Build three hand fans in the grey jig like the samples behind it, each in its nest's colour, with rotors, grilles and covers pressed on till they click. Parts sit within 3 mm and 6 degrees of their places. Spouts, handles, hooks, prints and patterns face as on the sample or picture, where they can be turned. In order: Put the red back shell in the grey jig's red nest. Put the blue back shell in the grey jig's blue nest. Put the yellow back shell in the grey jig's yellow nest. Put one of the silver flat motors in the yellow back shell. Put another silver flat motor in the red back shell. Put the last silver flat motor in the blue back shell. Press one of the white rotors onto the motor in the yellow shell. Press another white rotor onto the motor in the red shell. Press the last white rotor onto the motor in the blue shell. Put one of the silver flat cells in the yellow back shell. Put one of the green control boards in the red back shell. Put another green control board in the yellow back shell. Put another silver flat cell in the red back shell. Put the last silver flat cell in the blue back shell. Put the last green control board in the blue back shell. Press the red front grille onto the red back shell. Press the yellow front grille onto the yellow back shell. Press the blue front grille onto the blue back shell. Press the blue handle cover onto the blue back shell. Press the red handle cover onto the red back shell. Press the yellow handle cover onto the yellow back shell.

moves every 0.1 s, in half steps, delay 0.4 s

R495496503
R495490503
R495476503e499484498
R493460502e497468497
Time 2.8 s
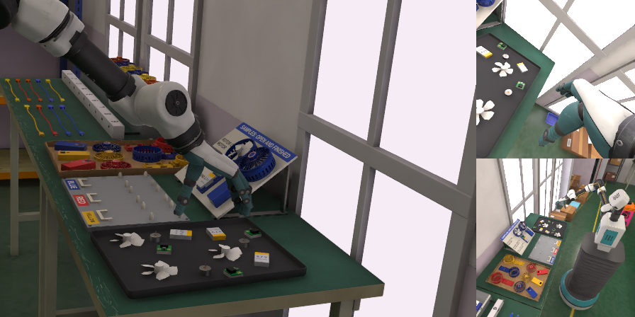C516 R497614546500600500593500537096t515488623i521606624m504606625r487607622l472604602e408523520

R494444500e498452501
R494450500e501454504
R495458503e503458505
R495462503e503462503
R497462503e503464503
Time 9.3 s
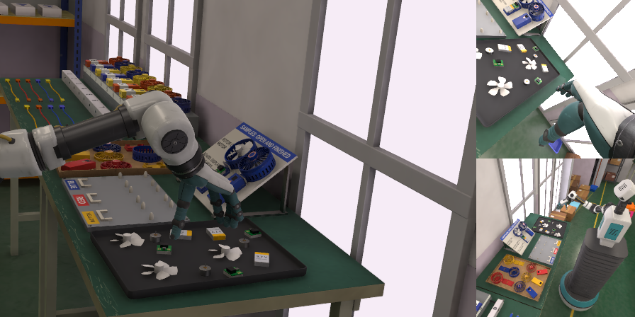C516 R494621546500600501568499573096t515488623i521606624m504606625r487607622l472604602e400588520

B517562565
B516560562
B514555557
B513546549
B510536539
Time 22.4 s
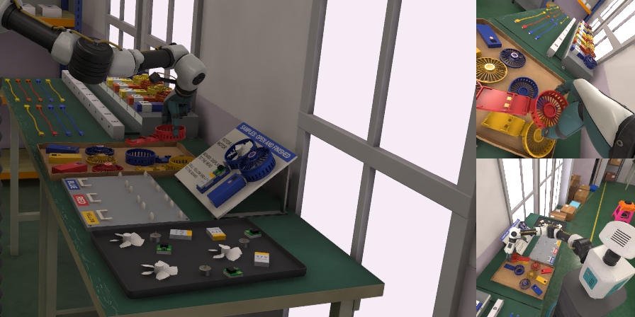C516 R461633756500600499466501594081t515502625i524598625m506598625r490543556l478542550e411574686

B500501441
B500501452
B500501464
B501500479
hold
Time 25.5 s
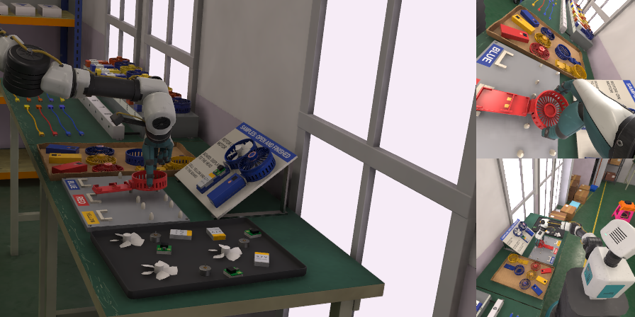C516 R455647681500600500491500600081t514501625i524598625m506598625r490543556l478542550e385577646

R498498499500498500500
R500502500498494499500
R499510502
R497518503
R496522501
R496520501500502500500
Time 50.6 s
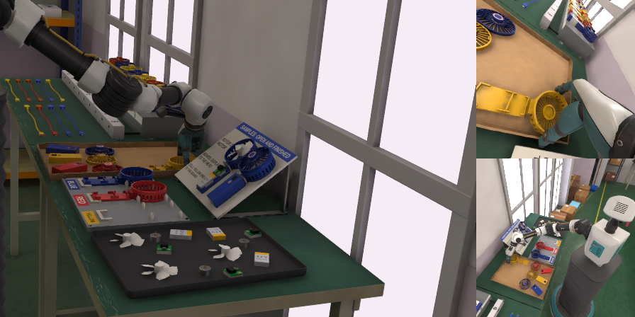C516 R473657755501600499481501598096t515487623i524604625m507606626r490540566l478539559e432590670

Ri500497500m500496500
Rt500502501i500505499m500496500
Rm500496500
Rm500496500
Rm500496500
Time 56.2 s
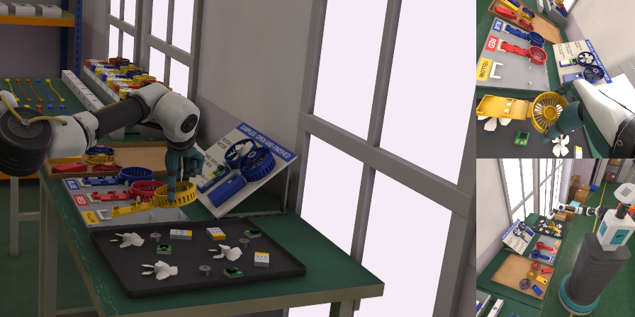C516 R477631617500600501515499599084t514493624i523592627m506591625r490543556l478542551e411590547

hold
hold
hold
R492500523500494500500
R486504546498488499500
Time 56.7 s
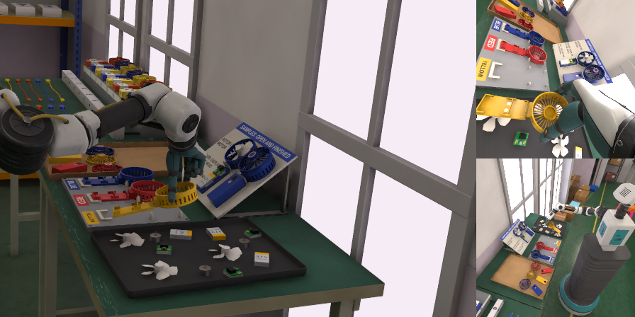C516 R477631618500600501515499599084t515493624i523592627m506591625r490543556l478542551e411589547

R478510575498482499500
R472516596498480499500
R470522606500480500500
R470528606500482500500
R471538600500482500500
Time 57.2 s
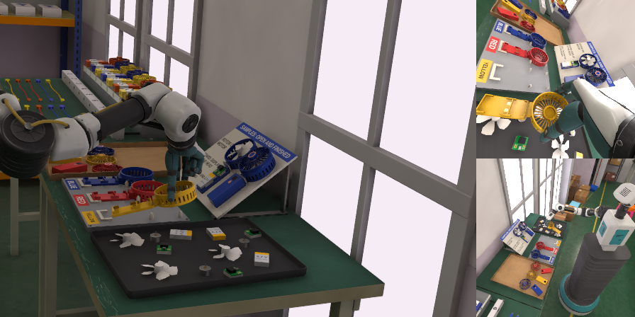C516 R476632622500600500511500599084t515493624i523592627m506591625r490543556l478542551e411594552

R472548588500482500500
R480550559500486500500
R488544528500490500500
R496526507501496498500
R498508499
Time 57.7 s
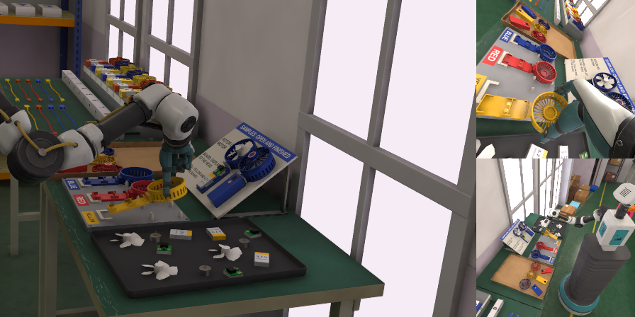C516 R469639647500600500494500600084t515493624i523592627m506591625r490543556l478542551e407608583

Rt499517503m500486499
hold
hold
R500500500500496500500
R502502499500494500500
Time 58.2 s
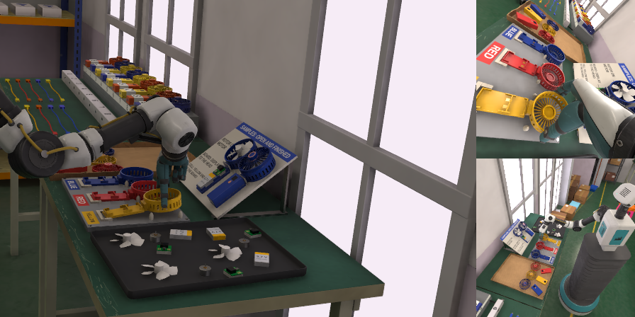C516 R467649655500600500486500599084t515493624i523592627m506591626r490543556l478542551e405610594

R501510498
R499518498
R496522499
R498518499
R498510501501506498500t497517503i500494501
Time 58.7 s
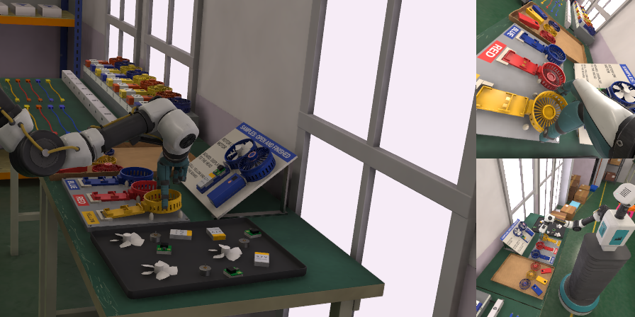C516 R467650655500600500484500599084t516493625i523593627m506591626r490543556l478542551e405610594

R498502499501514498500
R496502499500516500500
R498502499502514501500
R498502499502502501500
R498502499500490500500t504517503i499495500
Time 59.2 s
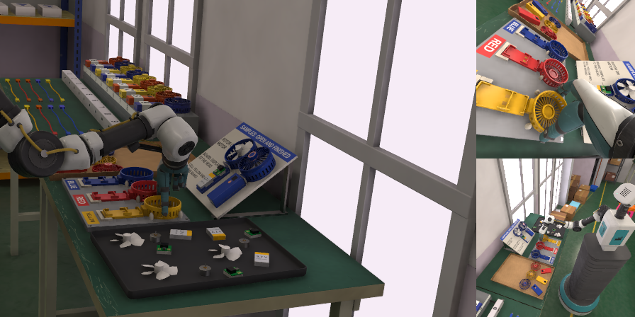C516 R467654655500600500487500599084t514492624i524592627m507591626r490543556l478542551e404611595

R500502500500490500500
R498502499
hold
Rt501517503
hold
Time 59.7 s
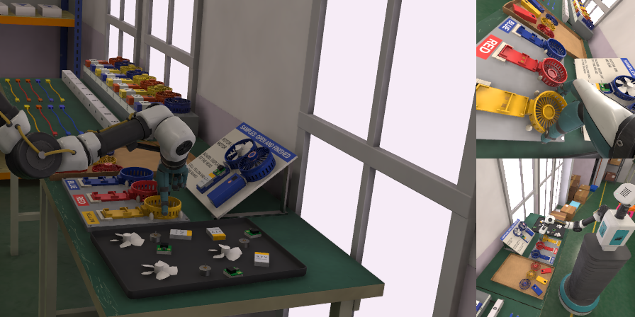C516 R467654655500600499489501599084t513493624i524592627m507591626r490543556l478542551e403611594

Rt501508502i499497501m500493500
R498496501t500501500i500499500m500499500
Rt500499500i500502500m500502500
R498496501t500497499i500503500m500504500
Rt500497499i500509499m500514500r500499502l500499501
R496492499t500497499i500509498m500516499r500498506l501497503
Ri500507498m500510498r500499504l501498505
R498492499t501500500i500503499m500502499r500497504
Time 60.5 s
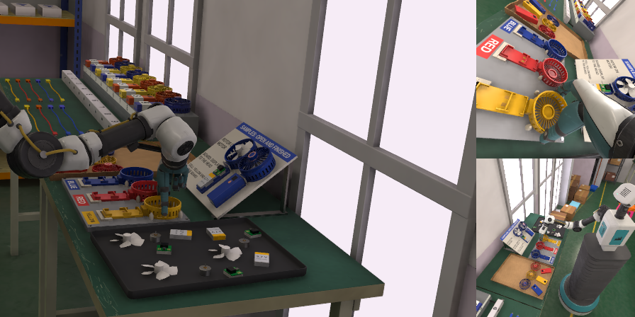C516 R467654655500600499488501599088t514491624i524594627m507592626r490543556l478542551e404611595

R498492501r500498504l500500502
Rr500499504l500501503
Ri500503499
Rr500500502l500500503
hold
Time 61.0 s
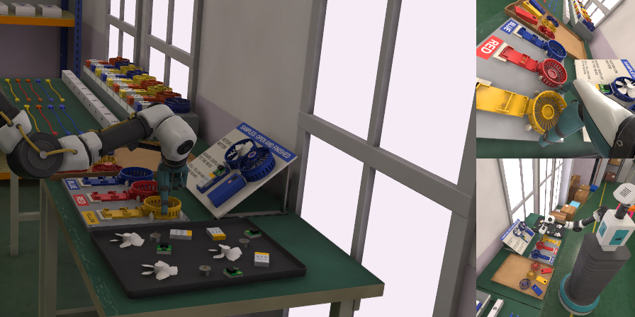C516 R467653655500600500488500599096t515488623i524602626m507606625r490541562l479539555e404611594

Rr500500501
hold
R496498499
hold
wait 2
R498482499
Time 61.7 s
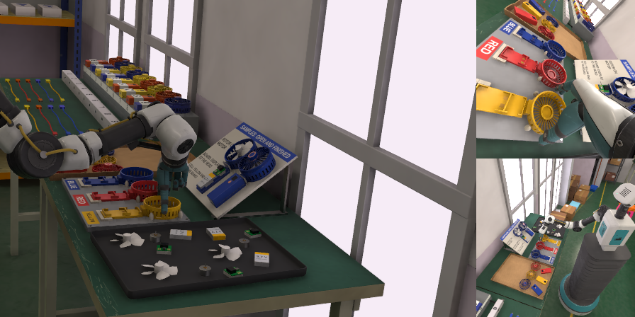C516 R467653656500600500488500599096t515489623i524605625m507606625r490540566l478539559e404611594

R498472499
R498474499
hold
hold
hold
R496488484501498498500t500516501i500488501m499489500
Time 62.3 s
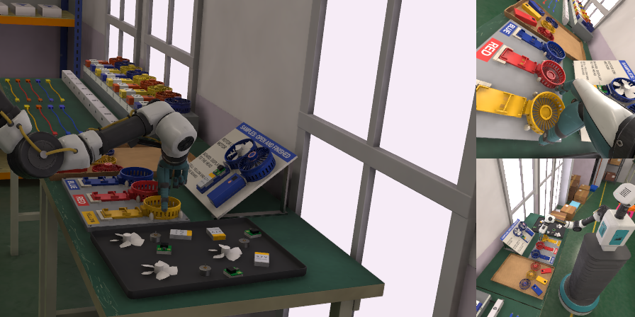C516 R467651655500600500488500599096t515489623i524605625m507606625r490540566l478539559e404611594

R495478464502496499500
R497480433500494500500t500514501i500488500m500489500
R497486412500494500500t500512500i500490500m500488500
R496496400500494500500t500514500i500489500m500488500
R496502398500494500500t500513500i500489500m500488500
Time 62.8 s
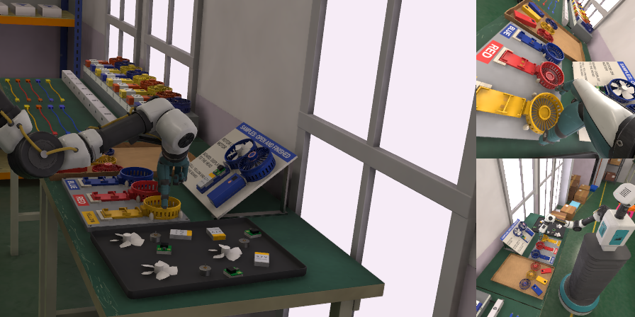C516 R467649654500600500488500599096t515491624i524603625m507604626r490540566l478539559e405611592

R498510400500492500500t500510500i500489500m500488500
R498518406500492500500t500502500i500490500m500489500
R496522429t500502500i500495500m500495500
R497522456499496502500t500499500
R497514481t500506499i500497499m500498499r500500499l501500500
